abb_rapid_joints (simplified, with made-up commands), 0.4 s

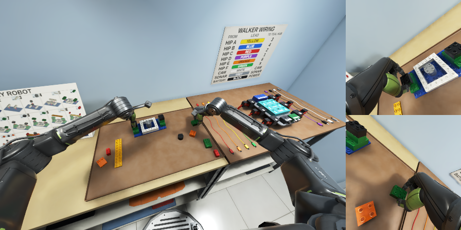R joints 52 42 -54 91 46 -64 28, 583 -218 24, 0 0 -100, 98 21 0, 14, tips 15 27 124, 15 67 125, 7 45 63, -10 43 56, -22 42 51. L joints 69 34 -73 98 38 -87 72, 569 156 75, 0 2 -100, -97 -25 -1, 15, tips 15 -25 124, 15 -66 125, 7 -45 62, -10 -42 56, -22 -42 51. Torso joints 393. Base. Camera 106 -10 546, 72 -9 -68, -12 -99 0
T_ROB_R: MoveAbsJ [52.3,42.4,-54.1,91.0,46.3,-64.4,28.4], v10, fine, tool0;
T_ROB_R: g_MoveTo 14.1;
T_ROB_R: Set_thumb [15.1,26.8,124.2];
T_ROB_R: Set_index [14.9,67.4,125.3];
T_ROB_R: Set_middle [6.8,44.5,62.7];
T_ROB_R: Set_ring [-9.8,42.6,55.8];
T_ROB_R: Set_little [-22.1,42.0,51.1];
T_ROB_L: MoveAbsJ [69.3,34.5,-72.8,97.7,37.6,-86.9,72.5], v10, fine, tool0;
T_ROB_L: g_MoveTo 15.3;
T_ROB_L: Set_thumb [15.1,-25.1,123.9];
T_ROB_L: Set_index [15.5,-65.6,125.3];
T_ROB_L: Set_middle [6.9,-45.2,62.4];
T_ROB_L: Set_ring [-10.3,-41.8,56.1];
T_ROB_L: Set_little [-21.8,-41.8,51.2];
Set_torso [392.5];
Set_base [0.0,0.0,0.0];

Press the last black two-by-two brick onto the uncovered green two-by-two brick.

T_ROB_R: g_MoveTo 0.0;
T_ROB_R: Set_thumb [17.0,48.0,117.4];
T_ROB_R: Set_index [18.5,44.8,118.1];
T_ROB_R: Set_ring [-9.9,42.1,56.2];
T_ROB_R: Set_little [-21.8,42.0,51.1];
T_ROB_L: MoveAbsJ [69.1,34.4,-72.8,97.6,37.4,-86.8,72.5], v10, fine, tool0;
T_ROB_L: g_MoveTo 0.1;
T_ROB_L: Set_thumb [17.0,-47.0,117.2];
T_ROB_L: Set_index [18.1,-44.4,118.1];
T_ROB_L: Set_ring [-10.0,-41.6,56.6];
T_ROB_L: Set_little [-21.2,-41.4,51.5];
